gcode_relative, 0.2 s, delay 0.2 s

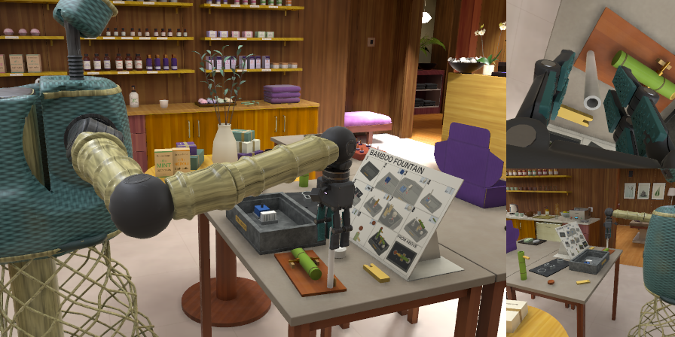R 570 -659 147, 0 1 -100, -9 100 1, 46. Base. Camera -35 -1578 606, 38 89 -26, 92 -39 0

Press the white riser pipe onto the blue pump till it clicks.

G91 G1 X0.1 Y0.9 Z0.7
